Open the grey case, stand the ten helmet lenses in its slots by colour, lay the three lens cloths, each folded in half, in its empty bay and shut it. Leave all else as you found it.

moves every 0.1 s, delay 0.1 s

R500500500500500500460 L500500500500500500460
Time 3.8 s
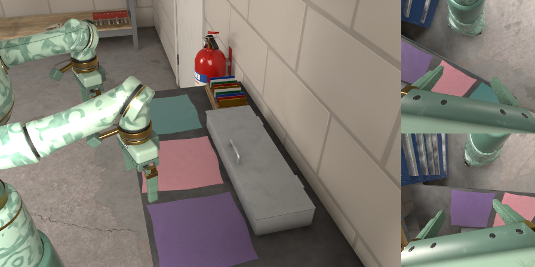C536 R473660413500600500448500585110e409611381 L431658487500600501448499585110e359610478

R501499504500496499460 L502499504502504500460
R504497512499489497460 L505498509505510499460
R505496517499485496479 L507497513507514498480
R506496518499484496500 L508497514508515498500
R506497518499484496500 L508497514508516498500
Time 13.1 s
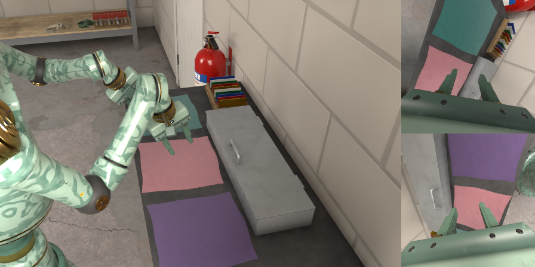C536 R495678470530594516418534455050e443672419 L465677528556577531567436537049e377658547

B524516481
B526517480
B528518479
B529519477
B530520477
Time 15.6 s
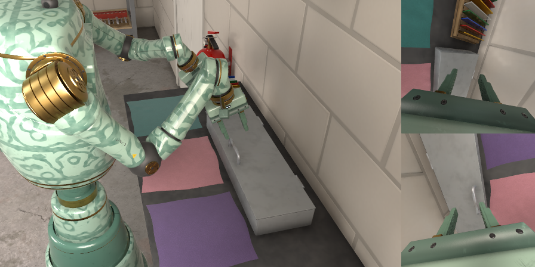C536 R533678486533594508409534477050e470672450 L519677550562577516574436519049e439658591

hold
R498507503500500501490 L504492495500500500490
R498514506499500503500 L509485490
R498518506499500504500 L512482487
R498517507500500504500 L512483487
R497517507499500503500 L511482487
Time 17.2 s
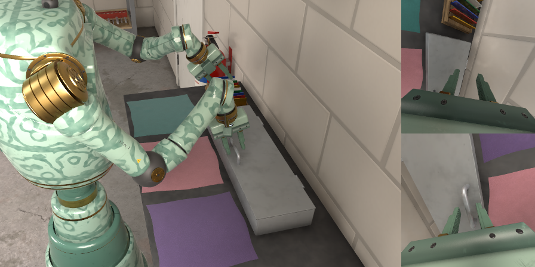C536 R533698491525597506406526477036e474672441 L527666542562577516574436519039e451655583

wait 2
R499500500500500500495
hold
R499499500500500500495
hold
R499500500500500500495
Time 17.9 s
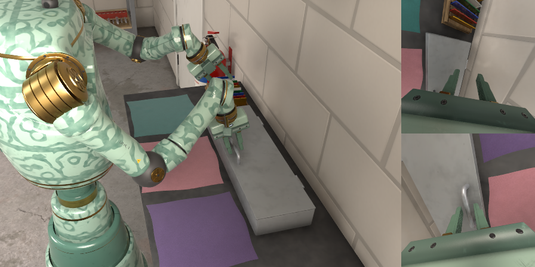C536 R533698491525597506406526477026e473673441 L527666541562577516574436519039e451655583

R500500500
R500499499500500500495
hold
R499500500500500500495
hold
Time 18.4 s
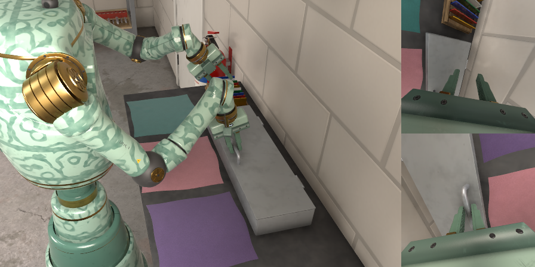C536 R533698491525597506406526477011e473673441 L527666541562577516574436519039e451655583

R500500500500500500497
hold
hold
hold
R500499500500500500497
R500499500500500500505
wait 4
R500498500
R500496500
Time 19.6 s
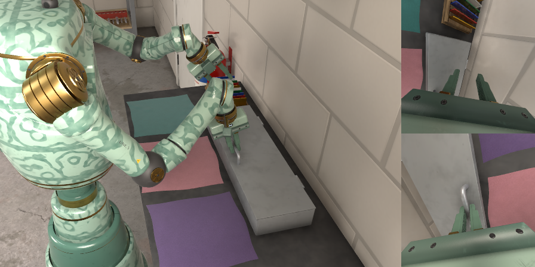C536 R533698491525597506406526477010e473673441 L527666541562577516574436519039e451655583

R500494500
R501492501
R502490501
R503487501
R504485501
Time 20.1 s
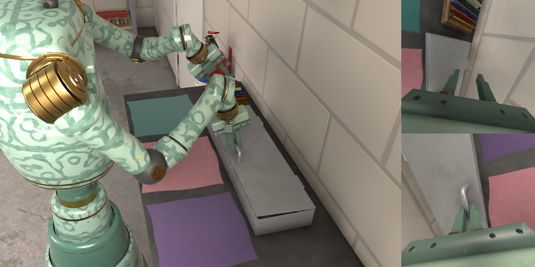C536 R534694491524597506406525477010e474671443 L527666542562577516574436519039e451655583

R505484502
R506483502
R507482502
R508482503
R508483503
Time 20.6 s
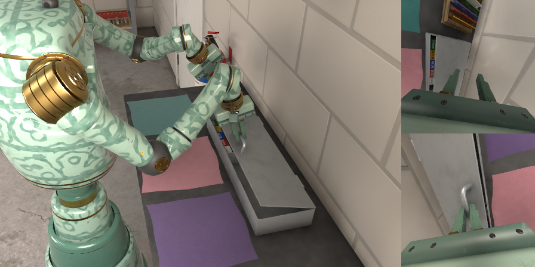C536 R538686492525597506406525477010e477668449 L527666542562577516574436519039e451655583

R505489502
R501495501
hold
hold
R504491502
R508484504501499499500
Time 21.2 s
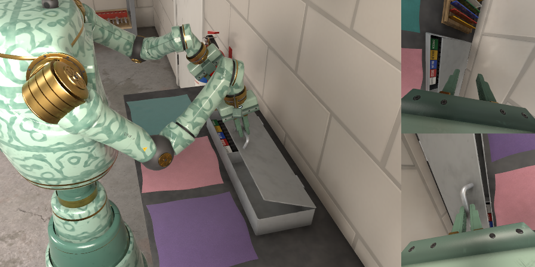C536 R540683493525597506406526477010e479666450 L527666541562577516574436519039e451655583

R511482504
R513482505
R514483505
R514484505
R512486504
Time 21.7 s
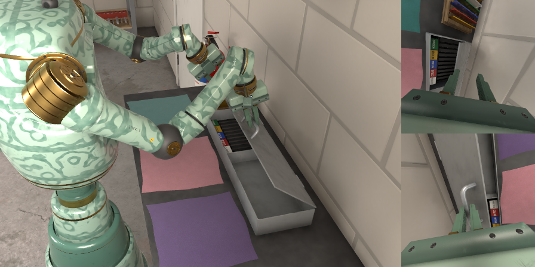C536 R548675495525597506406526477010e485658453 L527666541562577516574436519039e451655583

R510489504
R507492503
R504494502
R502495502
hold
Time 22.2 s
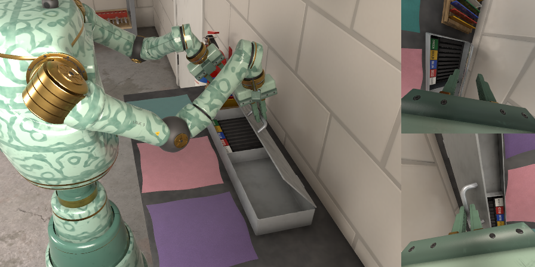C536 R552672496525597506406526477010e489654454 L527666541562577516574436519039e451655583

hold
hold
L502505501500501500490
L506510502
L508512503
L507511503
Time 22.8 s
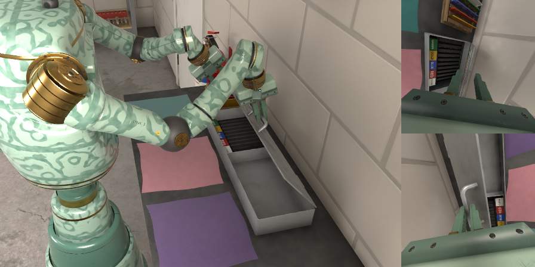C536 R552672496526596506406526477010e489654454 L529669542562577515575436518029e451655583

L507511503
L506510503
L504506502
hold
hold
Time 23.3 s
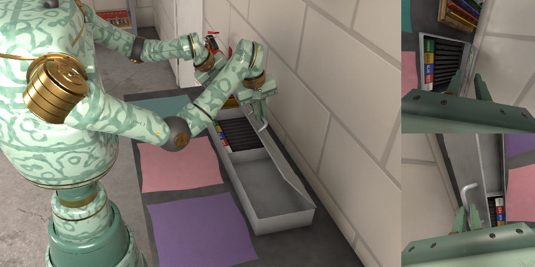C536 R552672496526596506406526477010e489654454 L533674543562577515575436518029e450656583

L498499499500500499483
hold
L499499500500500500500
hold
hold
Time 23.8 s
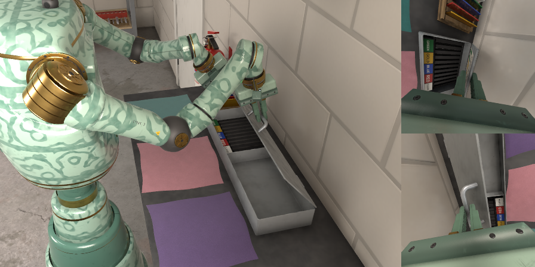C536 R552672496526596506406526477010e489654454 L533674543563577515574436518012e450656583

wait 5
L498499500
hold
hold
hold
R499499500500500500500
hold
L499499500
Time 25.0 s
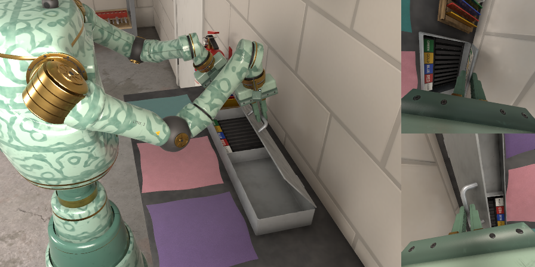C536 R552672496526596506406526478010e489654454 L532673543563577515574436518012e450656583

L499499500
hold
hold
hold
hold
R500499500500500500514
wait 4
R499500500
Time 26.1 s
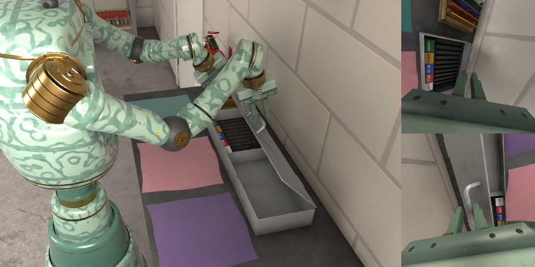C536 R552672496526596506406526478024e489654454 L532673543563577515574436518013e450656583

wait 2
R499497500
R495487500501499499500
R491476499501499497500
R490473498500499497500
R490476496500499497516e484499525
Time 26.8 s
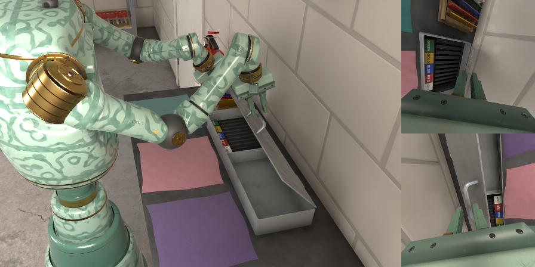C536 R549664495529596508407530477024e486654459 L532673543563577515574436518013e450656583

R490486490501500497500e476503528
R492496490
R496500495499500500500
hold
hold
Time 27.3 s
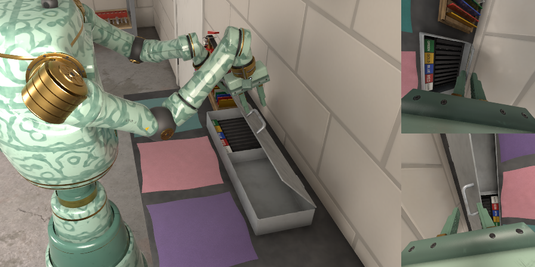C536 R546660492531595508408532476040e479655466 L532673543563577515574436518013e450656583

hold
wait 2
R500500500500500500510 L503498500
L506497500500500501500
L505497500
L502499500
